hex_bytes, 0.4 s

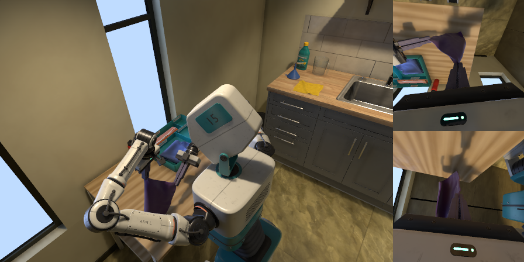R -172 961 797, -46 49 -74, 85 0 -53, 3. L -285 798 710, -23 96 15, -50 2 -87, 3. Base. Camera 1132, -4 62 79, 100 7 0

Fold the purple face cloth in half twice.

79E81774084494C82BFFF81D87781774489F51DFFF800800800
